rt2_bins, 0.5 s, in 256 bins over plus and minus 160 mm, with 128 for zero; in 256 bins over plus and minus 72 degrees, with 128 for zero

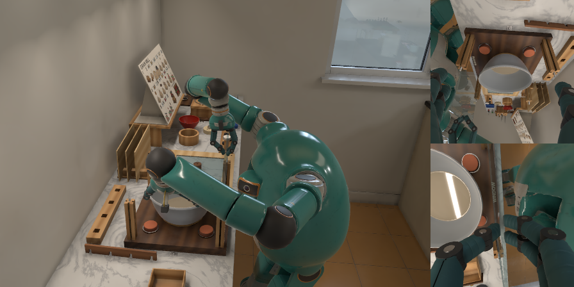R 218 -78 1179, -16 4 -99, -96 22 16, 0, tips 0 -9 145, 12 7 146, -12 7 146. L 420 218 1191, -12 -55 -82, 98 -21 0, 126, tips 0 75 145, 12 -74 146, -12 -74 147. Base. Camera 443 1151 1847, -13 -88 -46, -99 13 3

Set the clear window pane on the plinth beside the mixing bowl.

0 127 127 92 129 127 128 255 128 128 128 128 128 128 128 128 128 128 128 128 128 128 128 0 128 128 128 128 128 128 128 128 128 128 128 128
